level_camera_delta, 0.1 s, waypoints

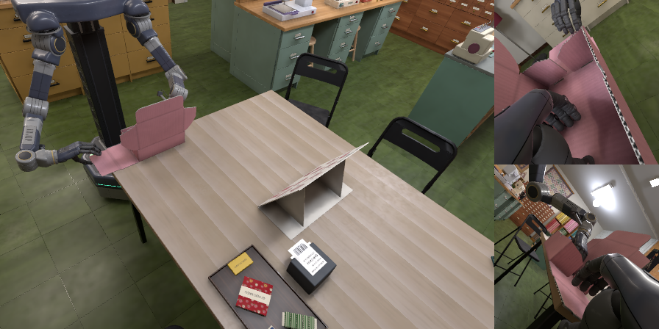R -569 981 933, 67 70 24, 55 -69 47, 50, tips 15 14 124, 21 79 126, 4 79 125, -13 79 122, -27 82 109. L -309 975 1086, 0 100 0, 63 0 78, 51, tips 15 -14 124, 21 -81 125, 4 -79 125, -13 -80 121, -27 -82 110. Base. Camera 992, 8 71 70, 99 -11 0

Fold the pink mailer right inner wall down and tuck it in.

R510502510500500500499t500501500i500500500m500499500r500499500l501500500 L500512503501500501486t500495500i500502500m500500500r500500500l500500500 B500500500
